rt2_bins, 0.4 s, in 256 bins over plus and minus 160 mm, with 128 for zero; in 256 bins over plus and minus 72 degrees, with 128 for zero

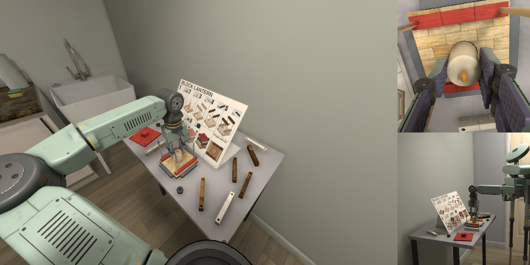R 635 170 888, 0 0 -100, -72 70 0, 35. Base. Head 9 39. Camera 240 13 1338, 76 12 -63, 16 -99 0

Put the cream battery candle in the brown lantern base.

0 128 128 125 128 128 128 190 128 128 128 128 128
